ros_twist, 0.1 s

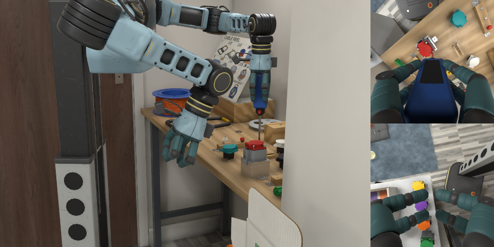R 202 -374 196, -43 -10 -90, -23 97 0, 9, tips 19 -13 109, 19 12 109, -19 13 109, -19 -13 109. L 446 92 254, 1 -1 -100, 20 98 -1, 33, tips 19 24 130, 19 -25 130, -19 -25 131, -19 26 131. Base. Camera 293 -1351 575, -6 96 -28, 100 6 -1

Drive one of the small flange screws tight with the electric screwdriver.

right_twist: {linear: {x: 0.000, y: 0.000, z: 0.000}, angular: {x: 0.00, y: 0.00, z: 0.00}}
right_gripper: {position: 0.009}
right_thumb: {thumb_x: 0.000, thumb_y: 0.000, thumb_z: 0.000}
right_index: {index_x: 0.000, index_y: 0.000, index_z: 0.000}
right_middle: {middle_x: 0.000, middle_y: 0.000, middle_z: 0.000}
right_ring: {ring_x: 0.000, ring_y: 0.000, ring_z: 0.000}
left_twist: {linear: {x: -0.013, y: 0.004, z: 0.001}, angular: {x: 0.00, y: 0.00, z: 0.00}}
left_gripper: {position: 0.017}
left_thumb: {thumb_x: 0.000, thumb_y: 0.000, thumb_z: 0.000}
left_index: {index_x: 0.000, index_y: 0.000, index_z: 0.000}
left_middle: {middle_x: 0.000, middle_y: 0.000, middle_z: 0.000}
left_ring: {ring_x: 0.000, ring_y: 0.000, ring_z: 0.000}
cmd_vel: {linear: {x: 0.000, y: 0.000}, angular: {z: 0.00}}
